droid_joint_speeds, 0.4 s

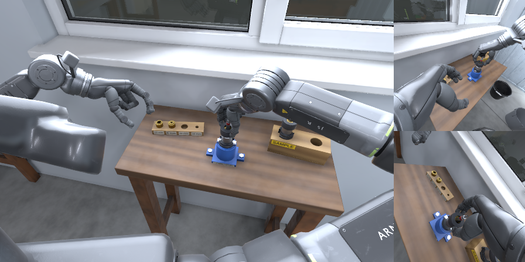R joints -32 109 53 121 -93 59 -145, 472 -282 127, 0 0 -100, 96 28 0, 36, tips 14 21 124, 24 72 126, 6 72 126, -10 40 61, -21 40 55. L joints 98 32 -70 97 108 -57 36, 475 -46 187, -44 -52 -73, -76 65 0, 52, tips 15 -13 124, 24 -80 125, 7 -80 125, -10 -41 66, -22 -39 60. Torso joints 178. Camera 9 -175 586, 71 -3 -71, -7 -100 -2

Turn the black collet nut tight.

[-0.01, 0.60, -0.03, 0.11, -0.39, 0.86, 2.28, 0.78, 0.000, -0.001, 0.000, 0.000, 0.000, 0.000, 0.000, -0.004, -0.001, 0.000, 0.000, -0.005, -0.002, 0.001, -0.007, 0.00, 0.00, 0.00, 0.00, 0.00, 0.00, 0.00, 0.47, 0.000, 0.000, 0.000, 0.000, 0.000, 0.000, 0.000, 0.000, 0.000, 0.000, 0.000, 0.000, 0.000, 0.000, 0.000, 0.001]
